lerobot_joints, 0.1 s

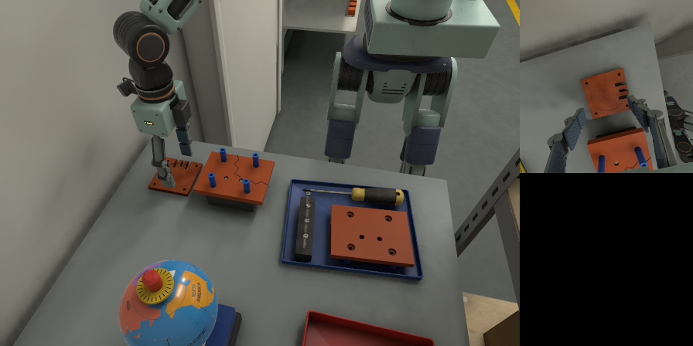R joints 58 63 12 62 -13 55 52, 434 -506 57, 1 -1 -100, -99 11 -1, 84. Torso joints 396. Base. Camera 902 -241 589, -65 -12 -75, -14 99 -3
{"j1.pos": 57.5, "j2.pos": 63.2, "j3.pos": 12.2, "j4.pos": 61.8, "j5.pos": -13.5, "j6.pos": 55.4, "j7.pos": 52.1, "grip.pos": 61, "t1.pos": 396.1, "forward.pos": 0.0, "left.pos": 0.0, "turn_left.pos": 0.0}

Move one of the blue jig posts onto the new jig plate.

{"j1.pos": 55.0, "j2.pos": 57.5, "j3.pos": 12.3, "j4.pos": 67.4, "j5.pos": -12.8, "j6.pos": 55.5, "j7.pos": 54.7, "grip.pos": 37, "t1.pos": 396.1, "forward.pos": -0.1, "left.pos": 0.0, "turn_left.pos": 0.0}
